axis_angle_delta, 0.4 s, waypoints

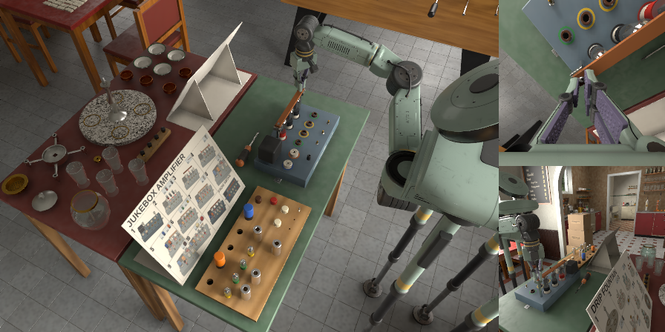R 689 -351 161, 0 -1 -100, 60 80 0, 7. Base. Camera 303 780 1189, 29 -53 -79, -89 -46 -2

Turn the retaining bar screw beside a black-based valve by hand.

position: -0.6 -0.1 0.1; rotation: 0.00 0.00 -1.00 54.6; gripper: 0.1
base: -0.1 0.0 0.0
